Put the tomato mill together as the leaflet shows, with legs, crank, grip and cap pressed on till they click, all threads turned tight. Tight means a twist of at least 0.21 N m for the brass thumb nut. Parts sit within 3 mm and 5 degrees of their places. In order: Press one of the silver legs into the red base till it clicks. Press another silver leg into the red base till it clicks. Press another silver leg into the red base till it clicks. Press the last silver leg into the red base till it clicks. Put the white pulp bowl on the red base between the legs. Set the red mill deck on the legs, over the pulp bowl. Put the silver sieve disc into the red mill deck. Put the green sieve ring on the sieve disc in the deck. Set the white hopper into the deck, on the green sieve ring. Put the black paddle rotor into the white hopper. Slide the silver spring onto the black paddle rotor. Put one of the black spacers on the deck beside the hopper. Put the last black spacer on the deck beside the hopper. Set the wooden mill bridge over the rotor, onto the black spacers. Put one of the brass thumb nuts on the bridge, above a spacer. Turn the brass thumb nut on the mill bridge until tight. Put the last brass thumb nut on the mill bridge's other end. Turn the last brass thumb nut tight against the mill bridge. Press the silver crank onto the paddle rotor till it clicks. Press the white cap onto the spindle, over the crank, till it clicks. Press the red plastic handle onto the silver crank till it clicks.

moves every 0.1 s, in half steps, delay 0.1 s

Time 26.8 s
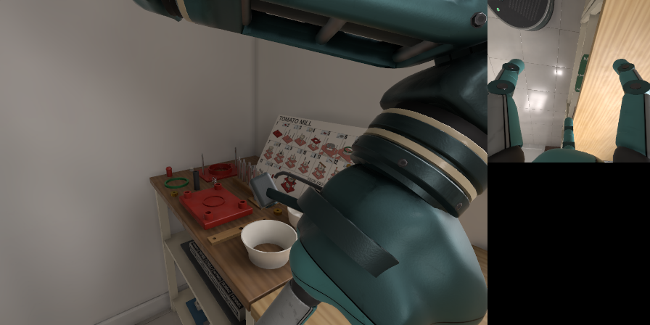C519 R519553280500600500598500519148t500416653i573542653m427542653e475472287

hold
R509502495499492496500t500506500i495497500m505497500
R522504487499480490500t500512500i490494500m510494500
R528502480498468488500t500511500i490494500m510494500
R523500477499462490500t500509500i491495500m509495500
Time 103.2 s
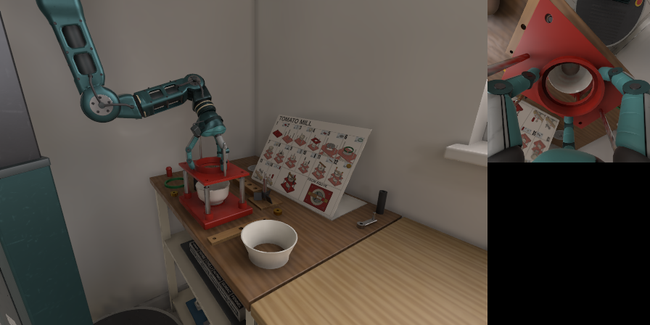C519 R475567440501600497432503573102t500442652i552530653m447530652e405516421

R498512500i447472482
Rt500538492i447472482
Ri447472482
Ri447472482
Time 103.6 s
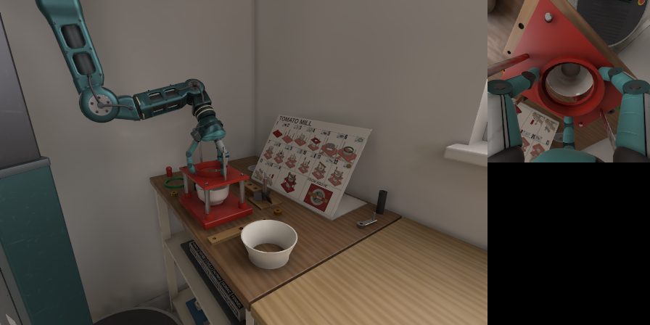C519 R475569440502600497432504574102t500442652i552530653m447530652e405517421

R500502500t500529496i458478490m542476490
Rt500510500i485492500m515491500
Rt500499500i501500500m499500500
Rt500499500
Rt500499500i501501500m499501500
Rt500498500i501501500m499501500
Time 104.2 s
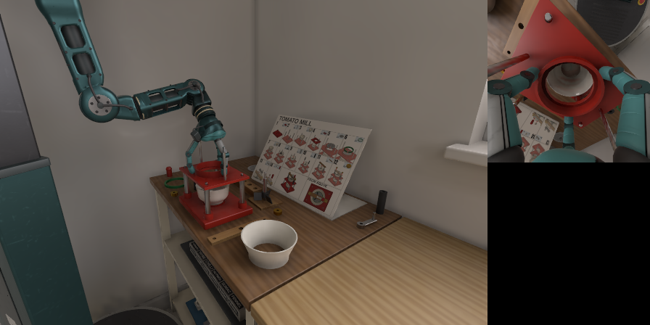C519 R475569440502600497432504573107t500440652i554531653m445532652e405517421

Rt500493500i504502500m496502500
Rt500488500i509505500m491505500
Rt500492500m490506500
Ri504502500m492505500
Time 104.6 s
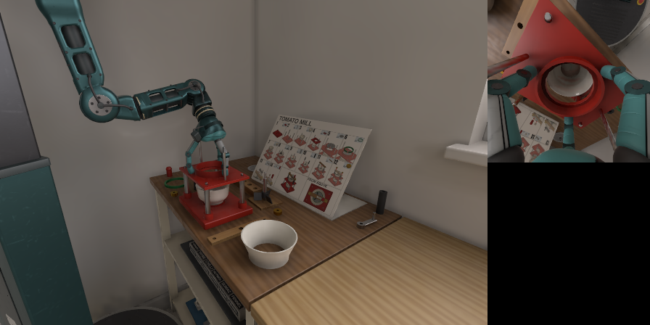C519 R475569440502600497432503573122t500431652i560535653m439535652e405517421

Ri499500500m495503500
Rm500500501
R500498500m503498500
R500488500m505497500
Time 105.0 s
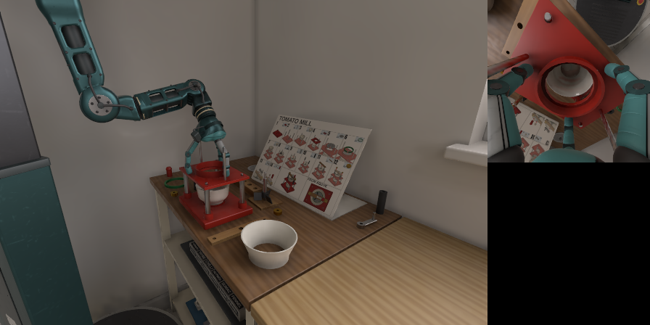C519 R475569440502600497432503573129t500430652i561535653m433539652e405517421

R500472500m504497500
R500450500
R500432500m501499500
R500424500
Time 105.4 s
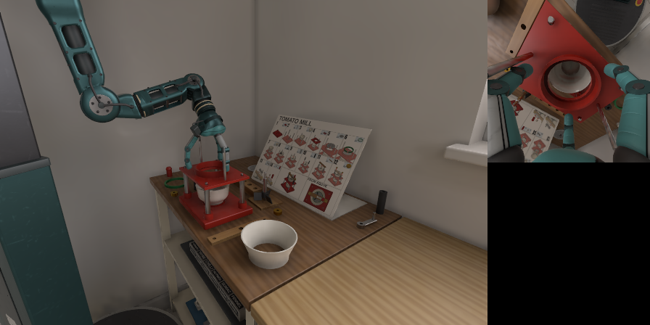C519 R475563440502600497432503573125t500429652i561535653m438536652e405516421

R502422502t500501500
R503426508500498500500t500505501i494496501m507496501
R506432517500494500500t500502500i499499500m502499500
R515444546500482500500t500506501i492495501m509495501
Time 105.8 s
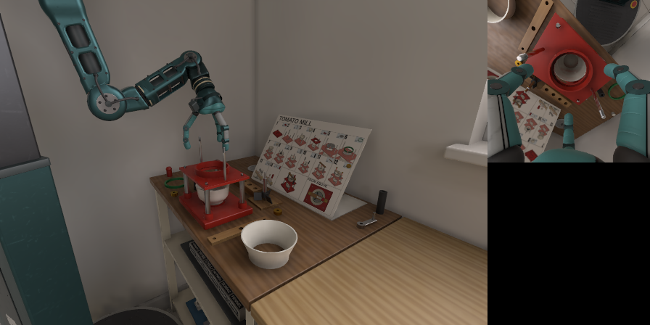C519 R475545441502600497431503573119t500432653i558534653m442534653e411515425

R525458577500470500500t500518500i478487500m522487500
R529464593500462500500t500502499i499499499m501500499
R530464597502460500500t500504499i493496499m507496499
R530464597504462497500t500494499i509505499m491505499
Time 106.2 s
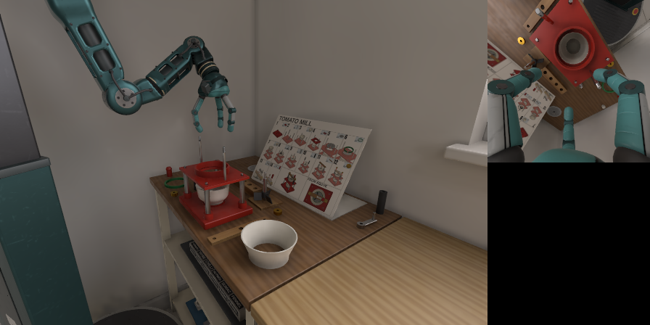C519 R480536457503600498417504555096t500441653i548528653m452527653e420511435

R529464595504462497500i503502499m497502499
R529462595502462498500t500499500m496502500
R529462595501462496500t500504500i498499500m501499500
R530464597503460495500t500510500i491495500m510494500
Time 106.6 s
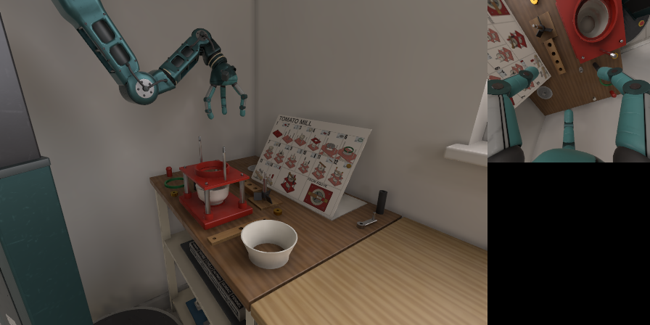C519 R487528477505600500405504530104t500439652i552530652m448530652e427505446

R530464597503460495500t500504500i498499500m502499500
R529462595501462496500t500504500i494497500m506497500
R529462595501462496500t500515499i481489497m519489497
R529462595501462496500t500501500i498499500m501499500
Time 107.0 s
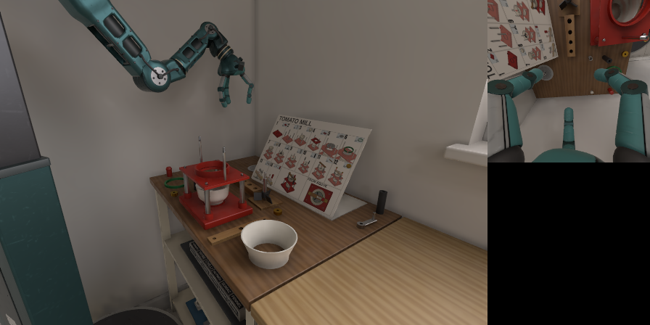C519 R492521496507600502400507505092t500445652i547527653m454527653e432498454

R529464595501462496500t500505500i495497500m504497500
R529464595501462496500t500497501i507504501m493504501
R529462595501462496500t500502500i501501500m499501500
R529462595501462494500t500501500
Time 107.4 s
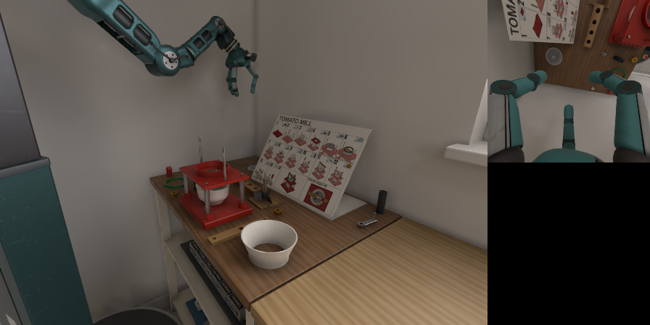C519 R500512519508600504404509474078t500452653i540523652m460523652e440482467

R529464593501462494500t500503500i498499500m502499500
R529466589501464494500t500504499i494497499m506497499
R525470579501468496500t500514497i482490496m518490496
R518478558501476496500t500504500i497498500m503498500
